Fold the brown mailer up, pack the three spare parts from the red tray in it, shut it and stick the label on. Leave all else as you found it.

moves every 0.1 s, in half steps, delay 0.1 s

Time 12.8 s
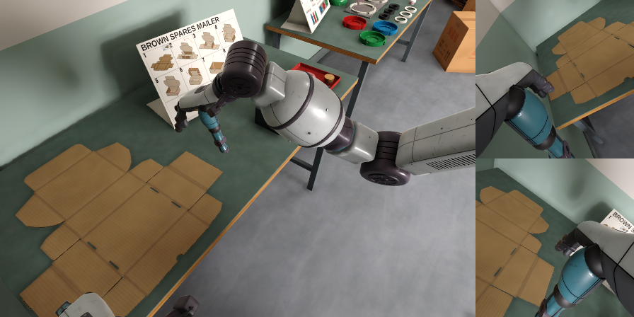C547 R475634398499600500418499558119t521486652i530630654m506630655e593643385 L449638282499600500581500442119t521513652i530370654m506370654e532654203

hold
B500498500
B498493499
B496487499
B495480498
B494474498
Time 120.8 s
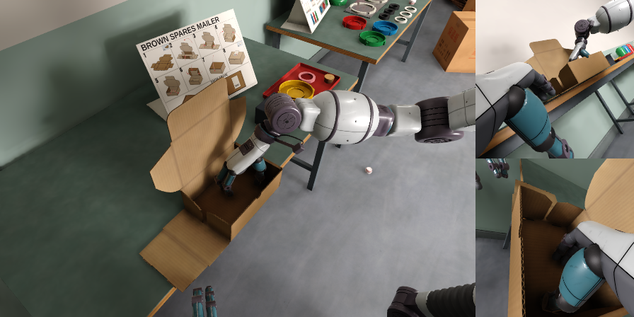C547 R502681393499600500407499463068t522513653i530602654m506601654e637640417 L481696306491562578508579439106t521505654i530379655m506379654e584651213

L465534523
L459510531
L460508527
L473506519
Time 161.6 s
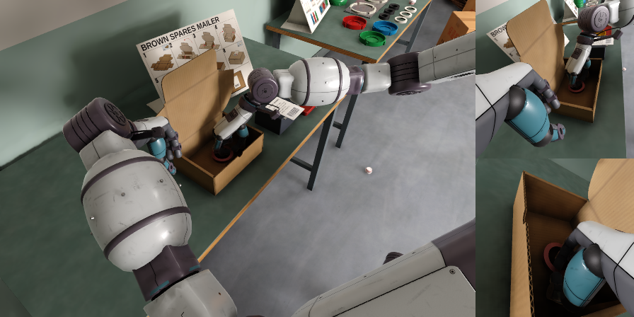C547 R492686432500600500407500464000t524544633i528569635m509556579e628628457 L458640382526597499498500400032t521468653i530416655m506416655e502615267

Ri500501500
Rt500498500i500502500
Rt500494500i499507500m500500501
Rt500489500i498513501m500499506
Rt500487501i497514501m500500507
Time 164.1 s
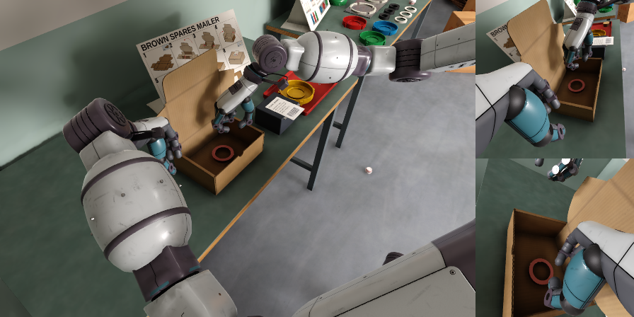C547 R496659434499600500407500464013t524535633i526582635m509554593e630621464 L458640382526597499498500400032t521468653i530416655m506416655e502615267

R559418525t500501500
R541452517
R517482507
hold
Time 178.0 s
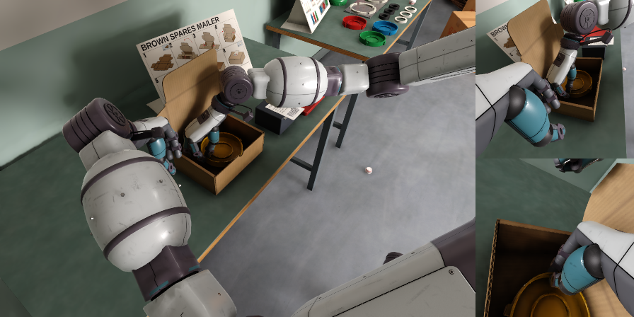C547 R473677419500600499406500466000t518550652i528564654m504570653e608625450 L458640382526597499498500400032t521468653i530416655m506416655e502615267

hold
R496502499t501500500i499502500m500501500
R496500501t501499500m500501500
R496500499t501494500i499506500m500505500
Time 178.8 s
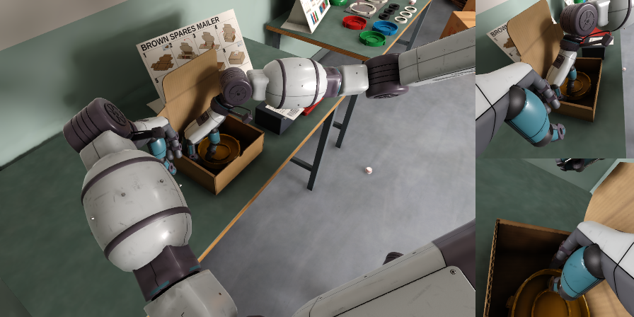C547 R472677418500600500406500466012t520544651i528574653m503579653e607625449 L458640382526597499498500400032t521468653i530416655m506416655e502615267

R500494500t501493502m502499501
R500458500i500507502
R502418501t499486503i499506502m501499501
R518392504t498480502i499510502m501504500
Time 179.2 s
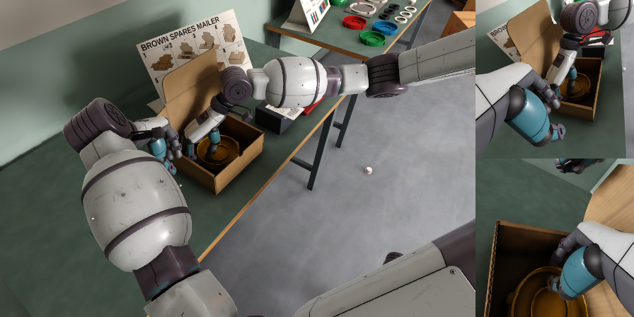C547 R472674418500600500406500466016t523545651i531579653m505584655e607625450 L458641382526597499498500400032t521468653i530416655m506416655e502615267

R541398509t499484501i498513501m501507499
R561412526500502500500t500489500i498516500m501509498e544476552
R573428540i498514500m502507498
R580448557499504497500i498510500
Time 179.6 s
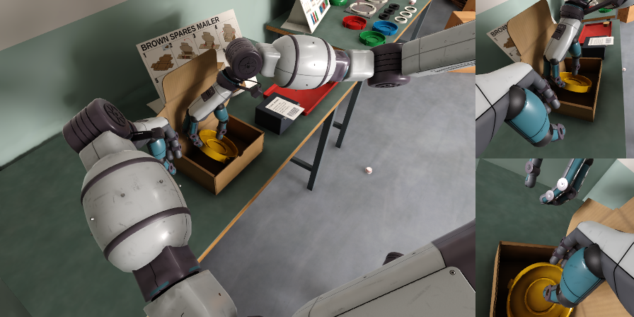C547 R479654420499600501406499466048t521525653i531591655m505594655e611620458 L458641382526597499498500400032t521468653i530416655m506416655e502615267

R584464567m503499499
R586478574499504497500i497502499m503496499
R584486577i497500499m503495499
R584494579498504499500i497498499m502495500
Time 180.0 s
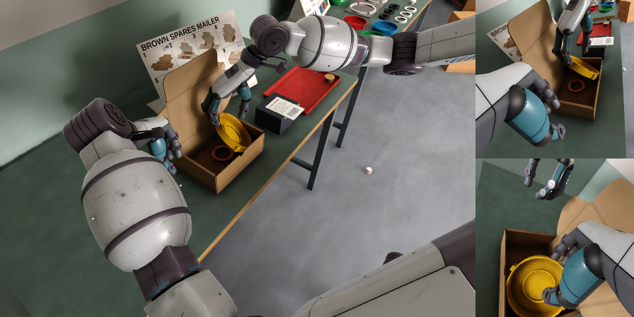C547 R495646433499600500405500468057t521522653i531601655m505598654e627617468 L458640382526597500498500400032t521468653i530416655m506416655e502615267

R583498581498504499500i501495500m499497501
R581502583499504497500i502494501
R579502582501504498500
R579500582m499500500
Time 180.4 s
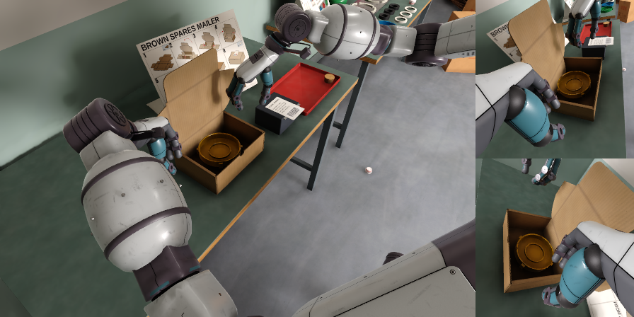C547 R512645449499600500404499471052t521522653i529596654m507593654e646613475 L458640382526597500498500400032t521468653i530416655m506416655e502615267

R579502582501504498500i500499500
R578500586
R576502583498504499500
R576500585
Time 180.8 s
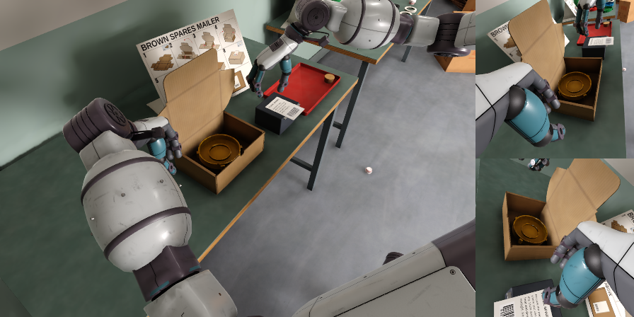C547 R527646466500600500404500473051t521522653i530593655m506593654e663608479 L458640382526597500498500400032t521468653i530416655m506416655e502615267

R576500585e574456513
R573500588501502498500e569454514
R573500588501504498500
R573504586
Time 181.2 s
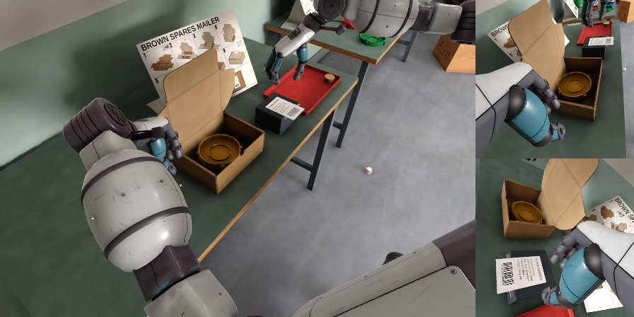C547 R542645483500600500403500475051t521522653i530593655m506593654e679599482 L458640382526597500498500400032t521468653i530416655m506416655e502615267

R573502588500504500500
R573504586
R573508586500504500500
R573508586
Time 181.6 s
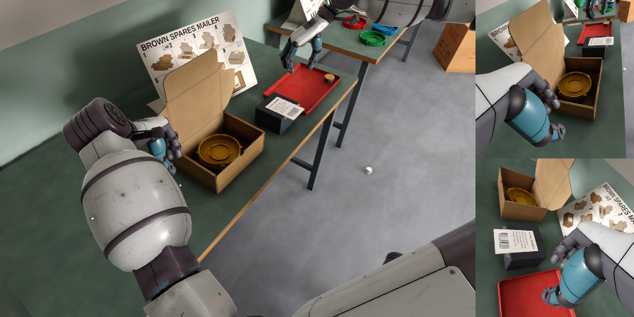C547 R556646501500600500403500477051t521522653i530593655m506593654e690592483 L458640382526597499498500400032t521468653i530416655m506416655e502615267

R576512585
R576516583501502498500
R577520581501504498500
R577522581
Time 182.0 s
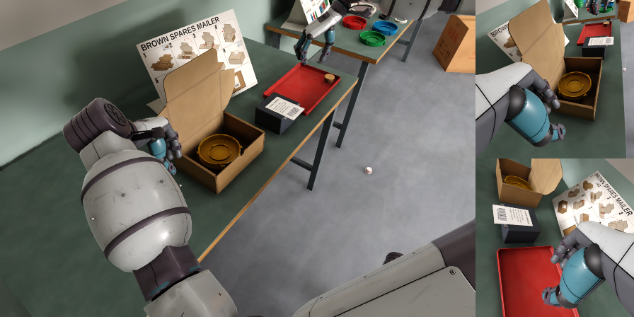C547 R571648518500600500402499478051t521522653i530593655m506593654e699587482 L458640382526597500498500400032t521468653i530416655m506416655e502615267

R571524573500504500500
R545516548
R519508519
Re501492503
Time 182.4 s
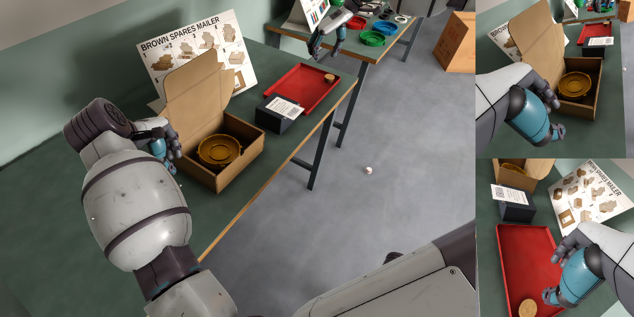C547 R585653532499600499402499481051t521522653i530593655m506593654e703585481 L458640382526597499498500400032t521468653i530416655m506416655e502615267

hold
hold
hold
hold
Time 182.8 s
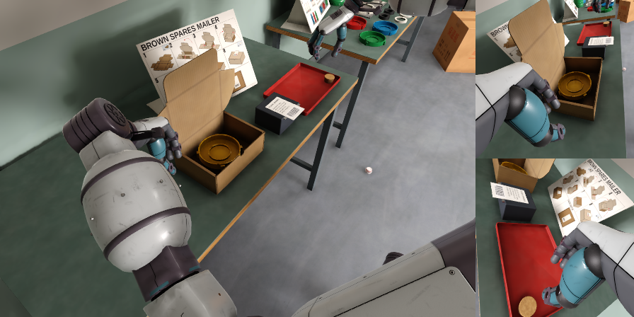C547 R585653533500600500402500481051t521522653i530593655m506593654e703584481 L458640382526597499498500400032t521468653i530416655m506416655e502615267

R520528504
R537554508
R546576508
R537578508
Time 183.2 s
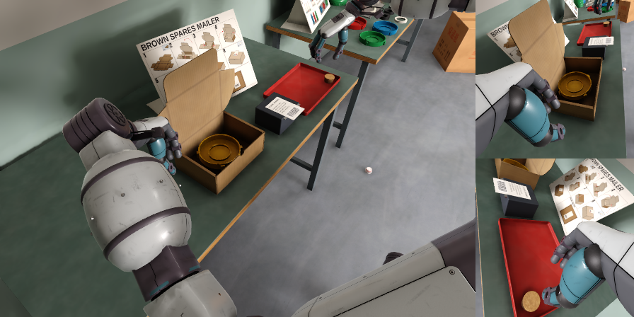C547 R588658533500600500402500481051t521522653i530593655m506593654e705585481 L458641382526597499498500400032t521468653i530416655m506416655e502615267

R523584505
R514582502
R506560502
R502534501
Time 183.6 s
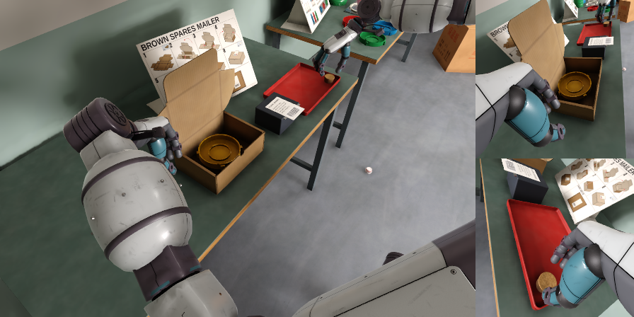C547 R594674534500600499402499481051t521522653i530593655m506593654e705591478 L458640382526597499498500400032t521468653i530416655m506416655e502615267

R500518500
R501516498
R500512500
hold
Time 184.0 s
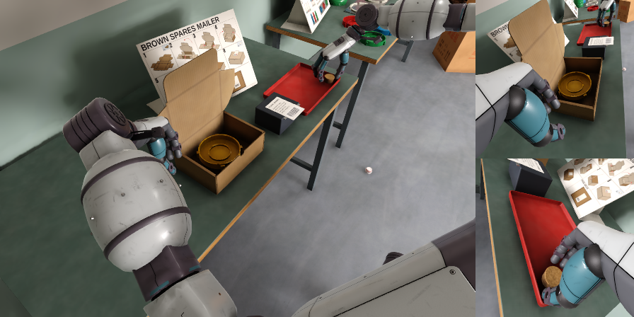C547 R594680534500600500402500481051t521522653i530593655m506593654e703594477 L458640382526597499498500400032t521468653i530416655m506416655e502615267

hold
Rt500502500i500498500m500499500
Rt500505500i500494500m500495500
hold
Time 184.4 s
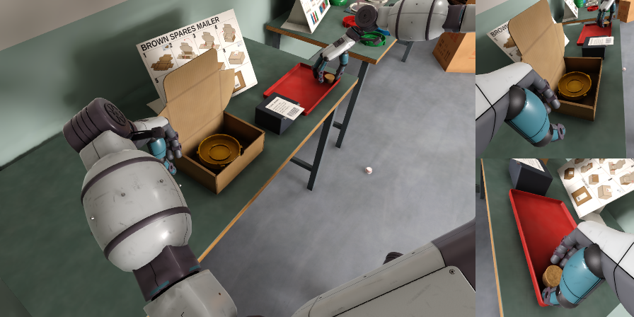C547 R594680535500600500402500481049t521523653i530592655m506593654e703594477 L458640382526597499498500400032t521468653i530416655m506416655e502615267

Rt500505500i500494500m500495500
Rt500504500i500494500m500495500
Rt500504500i500494500m500495500
Rt500504500i500494500m500495500
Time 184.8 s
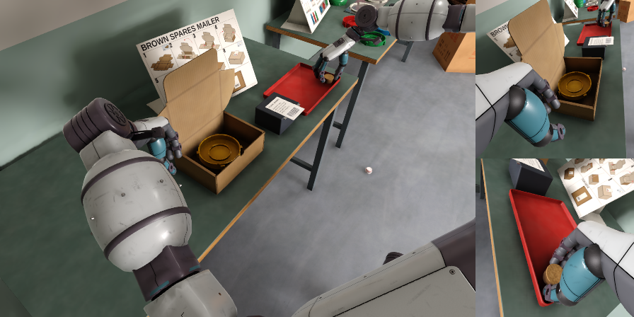C547 R594680535500600500402500481037t522528653i530585655m506586654e703594477 L458640382526597499498500400032t521468653i530416655m506416655e502615267

Rt500500499i500499499m500495500
Ri500500499m500495500
Rm500495500
Rt500501500m500501500
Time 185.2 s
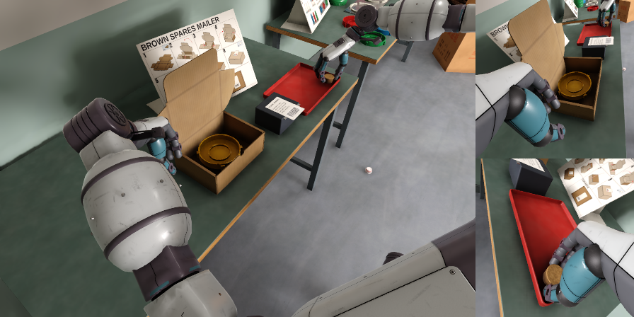C547 R594680535500600500402500481034t521528653i530584654m506580654e703594477 L458640382526597499498500400032t521468653i530416655m506416655e502615267

Rt500508499i500495499m500500499
Rt501515497i500491498m500498498
Rt501516497i500490498m500495498
Rt501512498i500492498m500496499
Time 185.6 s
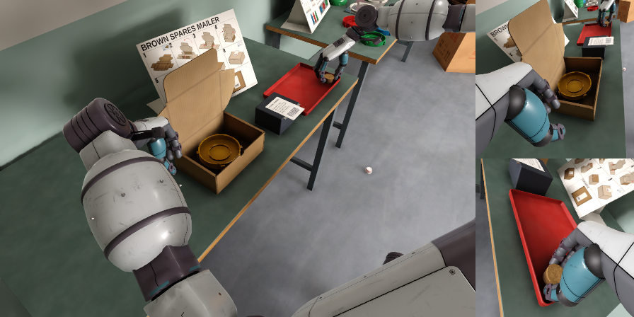C547 R594680535500600500402500481031t521530653i530583654m506581654e703594477 L458640382526597499498500400032t521468653i530416655m506416655e502615267

Rt501511498
R500498500
R500484500
R500464500e510474507
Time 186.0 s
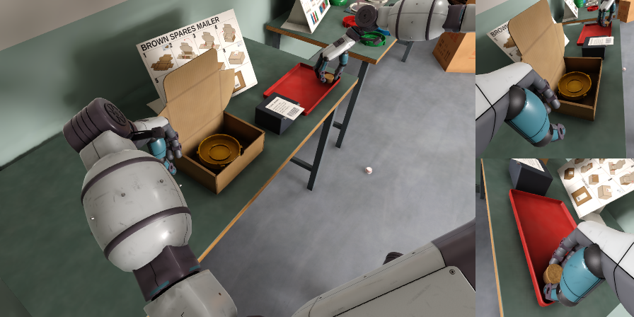C547 R594680535500600500402500481031t521530653i530583654m505580654e703594477 L458640382526597499498500400032t521468653i530416655m506416655e502615267

R500432500e517456512
R500414500e521448513
R500436500t501512498i499492498
R501474498t501514498i499490498m501496499
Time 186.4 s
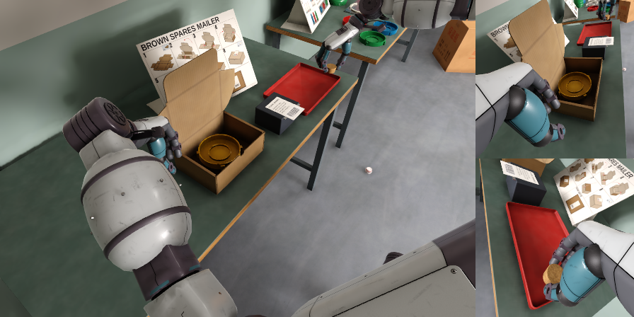C547 R594666535500600500402500481031t521530653i530583654m505580654e706587479 L458640382526597499498500400032t521468653i530416655m506416655e502615267

Rt501516497m501495499
Rt501511498i500492498m500496499
hold
R485486487
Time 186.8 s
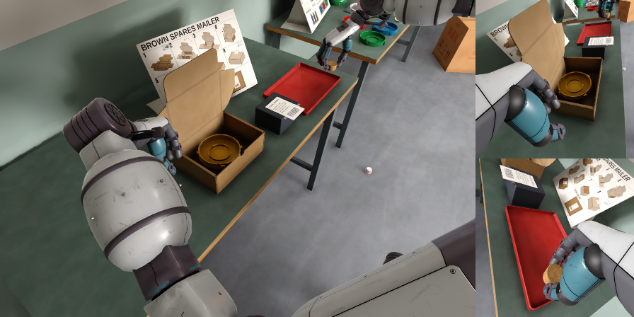C547 R594665534500600500402500481031t521530653i530583655m506580654e707585479 L458640382526597499498500400032t521468653i530416655m506416655e502615267

R460462462500498500500
R437446440t501512497
R426448428500496500500t501511497
R424458423500496500500t501513497i500491498
